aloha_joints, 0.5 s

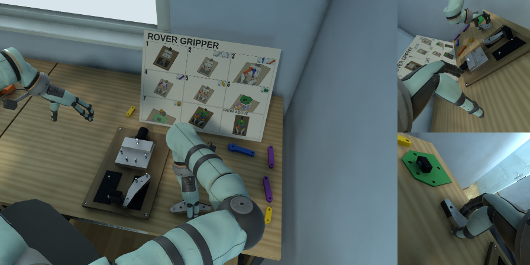R joints 77 40 -84 88 144 -137 -106, 424 -185 15, 0 -2 -100, -73 -68 1, 38, tips 13 14 104, 18 64 106, 3 65 105. L joints 21 54 -4 136 101 -103 35, 380 214 139, 0 0 -100, -66 75 0, 81, tips 13 10 103, 18 -89 104, 3 -90 105. Torso joints 244. Base. Camera 132 -392 785, 52 35 -78, 60 -80 4
[0.375, 0.937, -0.067, 2.371, 1.767, -1.796, 0.609, 1.00, 0.013, 0.010, 0.103, 0.018, -0.089, 0.104, 0.003, -0.090, 0.105, 1.343, 0.704, -1.459, 1.542, 2.509, -2.389, -1.848, 0.47, 0.013, 0.014, 0.104, 0.018, 0.064, 0.106, 0.003, 0.065, 0.105, 0.244, 0.000, 0.000, 0.000]

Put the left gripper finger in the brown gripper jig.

[0.375, 0.937, -0.067, 2.371, 1.767, -1.796, 0.609, 1.00, 0.013, 0.010, 0.103, 0.018, -0.089, 0.104, 0.003, -0.089, 0.105, 1.343, 0.704, -1.458, 1.543, 2.508, -2.389, -1.848, 0.25, 0.013, 0.023, 0.104, 0.018, 0.054, 0.106, 0.003, 0.054, 0.105, 0.244, 0.000, 0.000, 0.000]
